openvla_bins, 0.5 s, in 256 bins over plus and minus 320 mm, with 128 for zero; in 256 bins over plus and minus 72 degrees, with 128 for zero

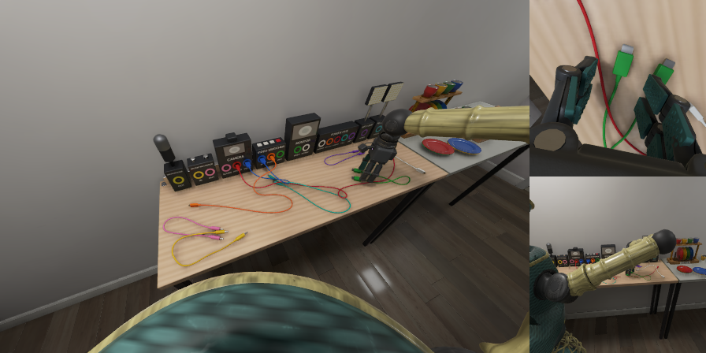R 430 -16 745, -3 69 72, 31 -68 67, 56. Base. Head 5 46. Camera 1414, 0 -70 -72

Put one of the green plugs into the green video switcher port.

128 129 129 128 128 128 55 128 128 128 128 128
